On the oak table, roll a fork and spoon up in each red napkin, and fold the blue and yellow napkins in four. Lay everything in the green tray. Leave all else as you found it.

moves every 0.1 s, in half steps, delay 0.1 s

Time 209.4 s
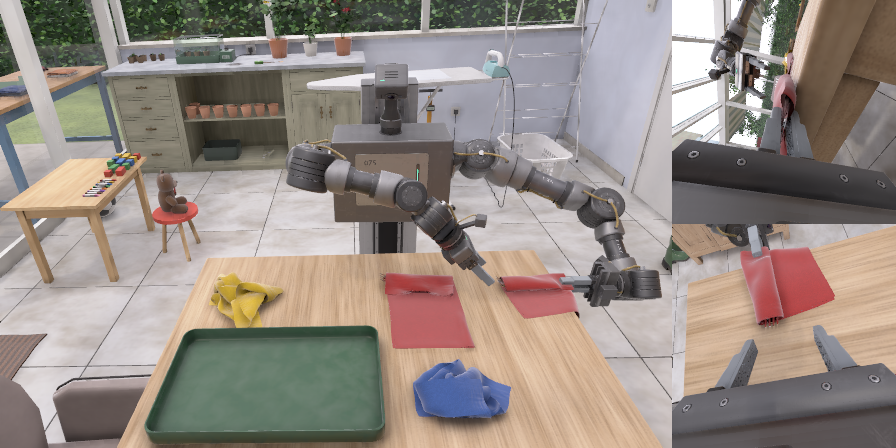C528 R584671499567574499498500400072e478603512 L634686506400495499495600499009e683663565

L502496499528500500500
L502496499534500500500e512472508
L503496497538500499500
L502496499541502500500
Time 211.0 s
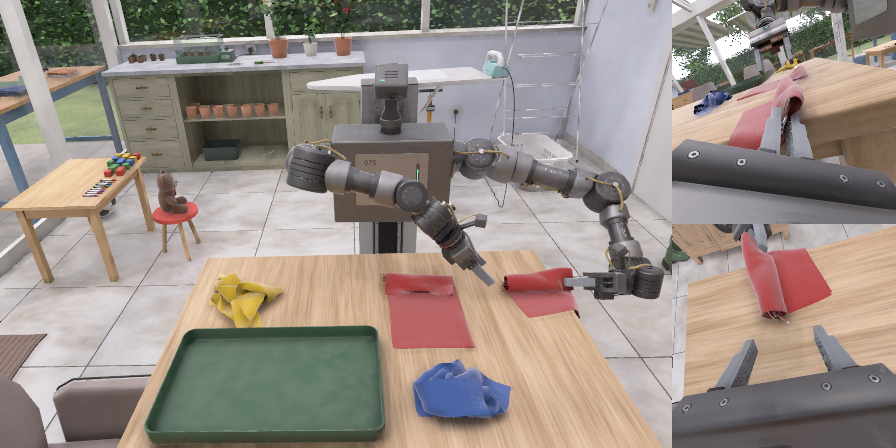C528 R584671499567574499498500400072e478603512 L635683504400494495492551586009e687653571

L502498496540502501500
L500498497543502501500
L500496497543500501500
L500498497540500501500
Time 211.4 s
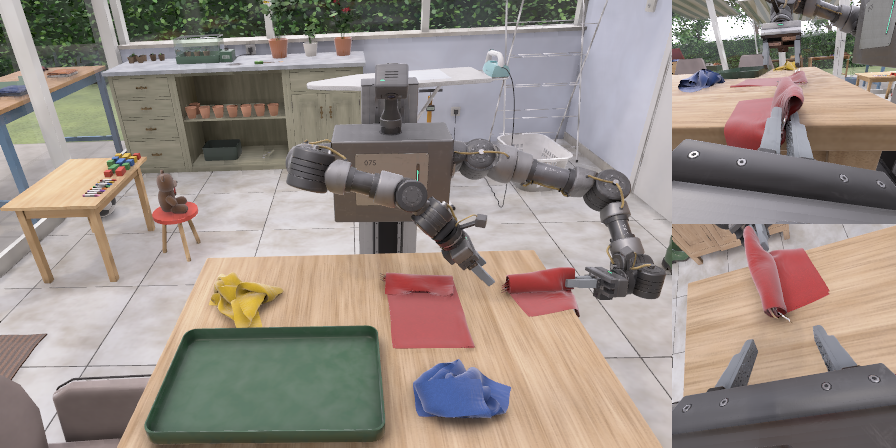C528 R584671499567574499498500400072e478603512 L635683504400494494493525597009e688652572

L502498496540502501500
L502498496540502501500
L500500497540502501500
L500500497540502501500
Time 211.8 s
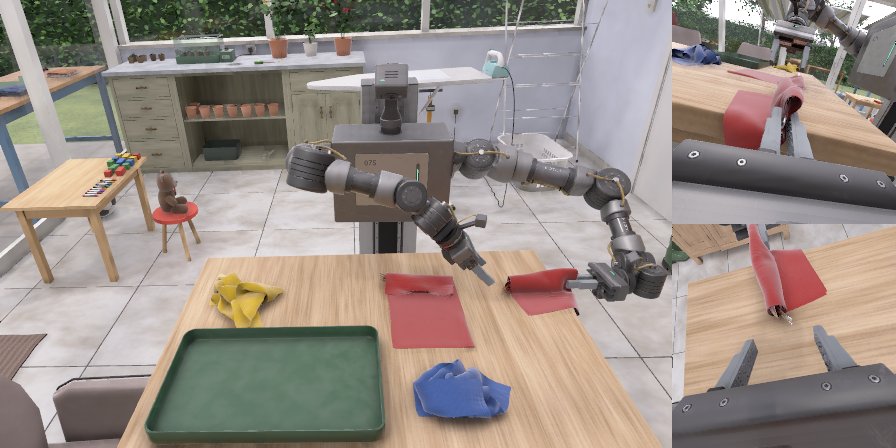C528 R584671499567574499498500400072e478603512 L636682503400494493493498600009e688651573

L500500497540502501500
L500498497541500500500
L500500497543500501500
L500500497541502502500
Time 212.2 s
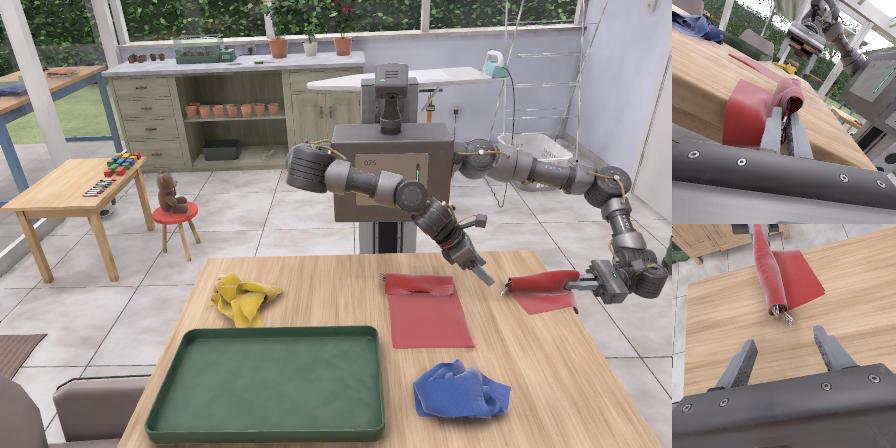C528 R584671499567574499498500400072e478603512 L636682502400495492494470595009e689650573

L500500497540502501500
L499498496540502501500
L499498496541500500500
L500500497541500500500
